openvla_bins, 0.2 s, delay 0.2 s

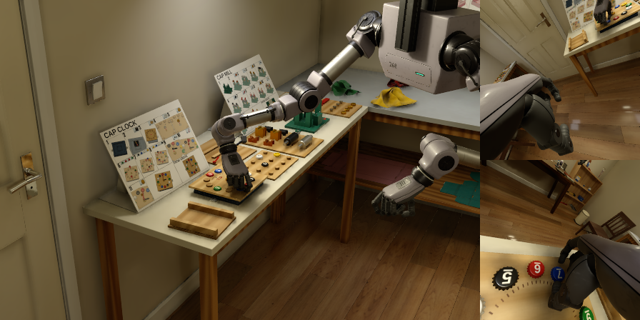R 0 107 2137, 0 90 44, 46 39 -80, 21, tips 16 22 109, 23 71 110, 5 43 74, -11 40 66, -27 38 59. L 435 163 1693, 0 91 42, 100 0 1, 28, tips 16 -17 109, 24 -76 110, 5 -43 74, -11 -40 66, -27 -38 59. Base. Camera 1037, 0 -91 -42

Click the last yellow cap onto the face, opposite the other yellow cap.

124 105 130 128 128 128 57 128 127 128 128 128 128 128 128 128 128 128 128 128 128 128 128 128 128 128 128 128 73 128 128 128 128 128 128 128 128 128 128 128 128 128 128 128 128 128 128
